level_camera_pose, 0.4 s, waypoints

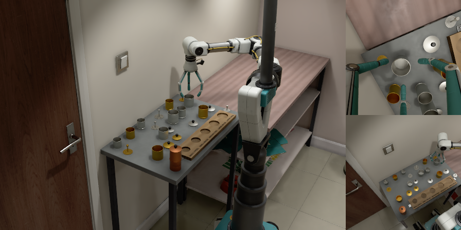R 103 1138 2185, 0 100 -1, 8 -1 -100, 89, tips 0 -51 199, 44 25 199, -44 25 199. Base. Camera 1223, 0 51 86, 100 0 0
R526785796500600499508499400089t500500500i500500500m500500500 B500500500

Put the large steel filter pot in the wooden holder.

R525786797500600500508500400089
